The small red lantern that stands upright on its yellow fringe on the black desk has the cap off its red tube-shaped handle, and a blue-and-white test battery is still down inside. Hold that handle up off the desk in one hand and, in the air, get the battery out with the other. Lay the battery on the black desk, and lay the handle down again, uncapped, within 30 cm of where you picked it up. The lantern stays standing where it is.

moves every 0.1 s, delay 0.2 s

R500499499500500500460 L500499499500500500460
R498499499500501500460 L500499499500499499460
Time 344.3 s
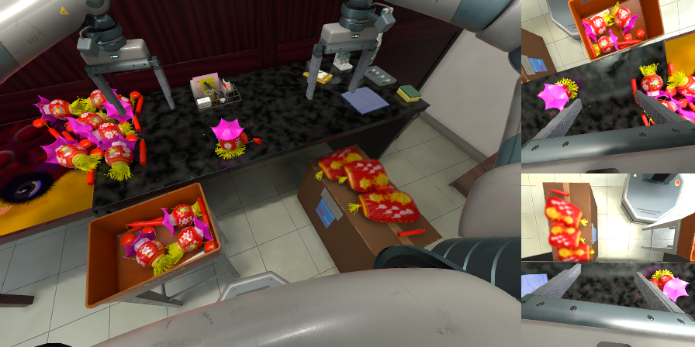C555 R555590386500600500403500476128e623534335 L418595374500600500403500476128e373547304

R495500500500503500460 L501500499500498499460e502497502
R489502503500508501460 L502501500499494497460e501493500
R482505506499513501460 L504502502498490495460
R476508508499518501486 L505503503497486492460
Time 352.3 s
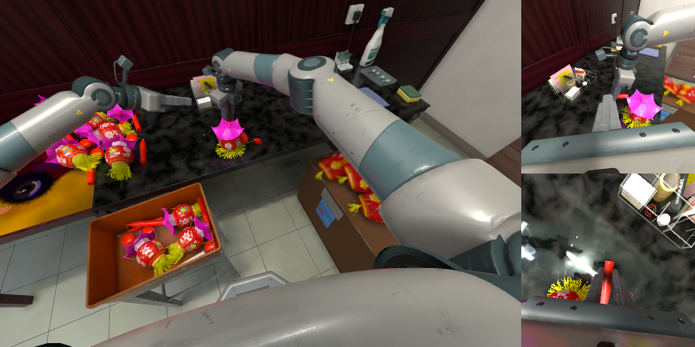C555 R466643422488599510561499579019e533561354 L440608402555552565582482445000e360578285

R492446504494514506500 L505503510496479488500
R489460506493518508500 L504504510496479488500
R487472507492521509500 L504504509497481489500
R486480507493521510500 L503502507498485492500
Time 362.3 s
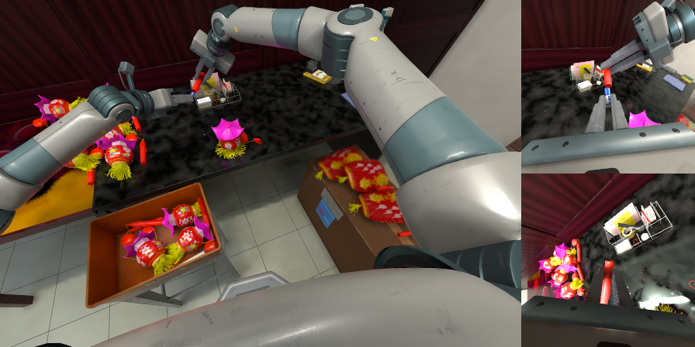C555 R445606433447579532581558491019e546544357 L438610404535550579592466480013e363589284

R549529499497490486500 L482574500497498524500e514520504
R558535499497489484500 L482573500497498524500e516521506
R564538498497487482500 L486567500497498520500e516521505
R566539499497487481500 L491556500498499514500
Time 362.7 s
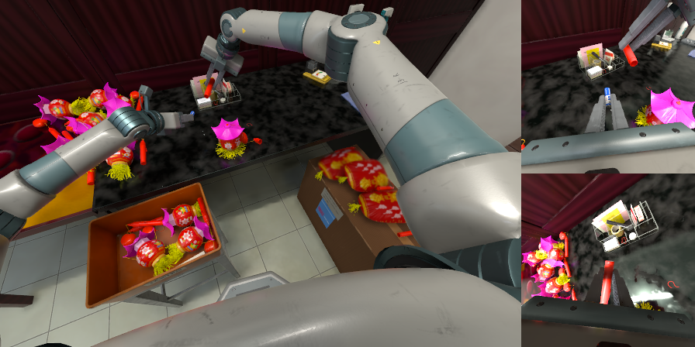C555 R455613433453584527587549496019e549546357 L433630404523558579597486483013e365593283

R567538499497486481500 L495543499
R566538500498486481500 L498530499
R567539500499486481500 L499520498
R567539500500486480500 L500514498
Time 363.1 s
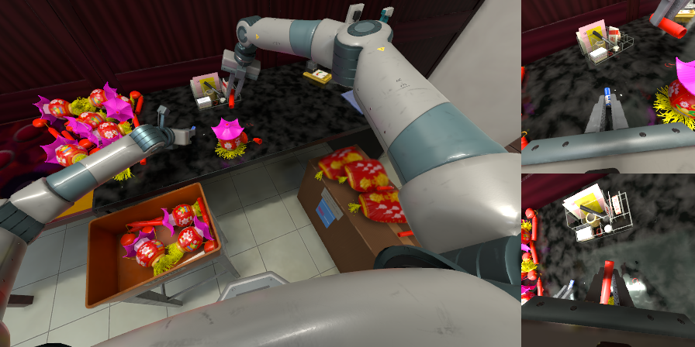C555 R475625433467593518595532508019e553549358 L429647404513562578599500484013e369600284

R566538501501487480500 L501508499
R563538501502487481500
R551538501502490485500
R537538500501492490500 L500500499
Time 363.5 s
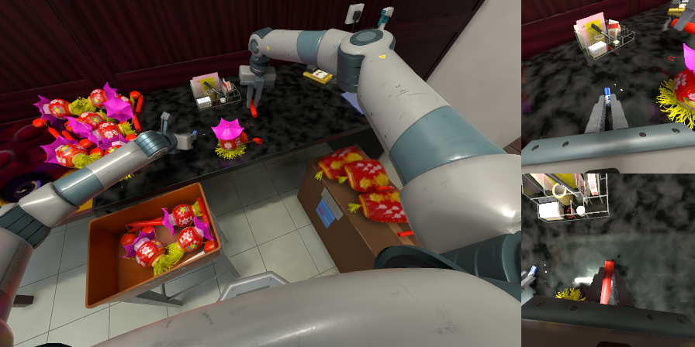C555 R497639434487598514597509524019e558554358 L429652404513562577599500484013e371603283

R520533500
R509526499500498497500
R503519499
R501513499
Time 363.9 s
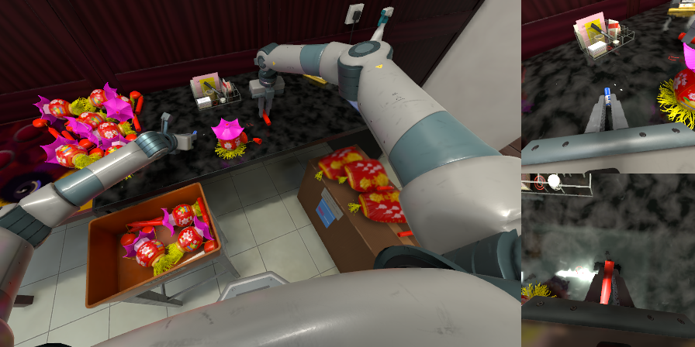C555 R506650434495599514595501530019e558559358 L429652404513562578599500484013e370603283

R501509498
R501504499501500500500
hold
hold
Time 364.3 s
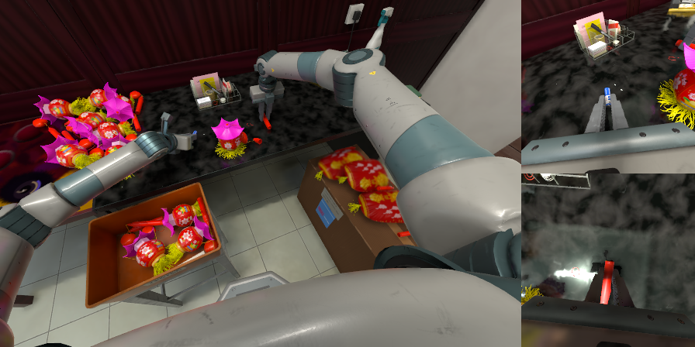C555 R507654434496599514595500531019e557562358 L429652404513562578599500484013e371603283

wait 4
R500499499
hold
hold
hold
R500499498500500500518 L500500499500500500517
hold
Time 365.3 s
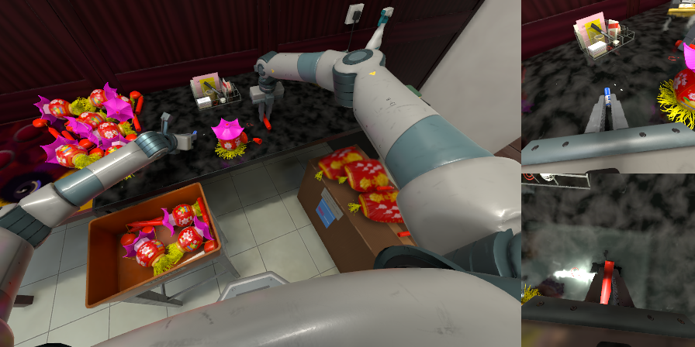C555 R507654434496599515595499531019e557562358 L429652404513562578599500484013e371603283

hold
hold
R501495499 L501496499
R501490499 L501491499
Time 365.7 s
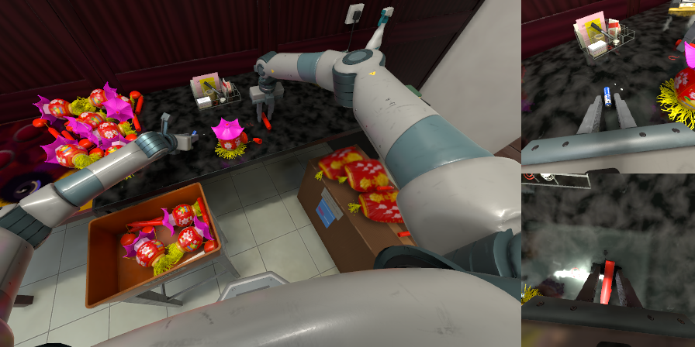C555 R506654434496599515595499531037e557562357 L429652404513562577599500484030e371603283

R501478499 L500483498
R501464499 L500472496
R501452498 L499462489e488481500
R500445498 L498454478e481477494
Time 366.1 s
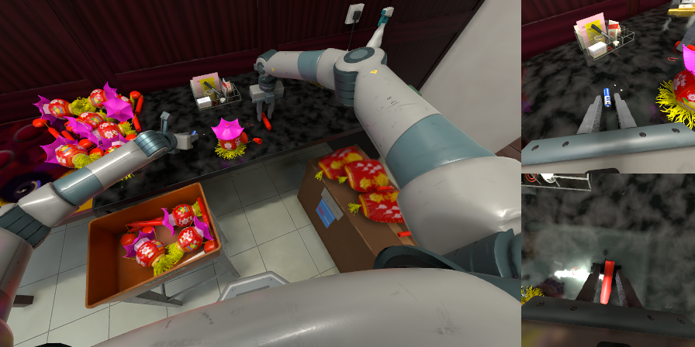C555 R507650434496599515595499531037e559559358 L429650404513562577599500484030e370601283

R500448498 L496453470
R501458498 L495458466
R501473498 L496465470
R501486499 L497475478
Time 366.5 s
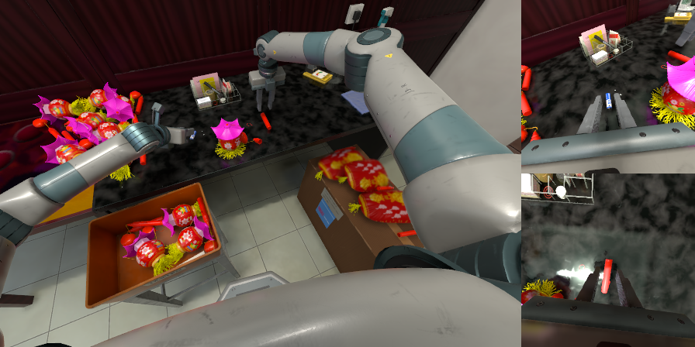C555 R506637434496599515595499531037e561551358 L428638399512562578599500484030e365596281

L498484486
hold
L500496496
hold
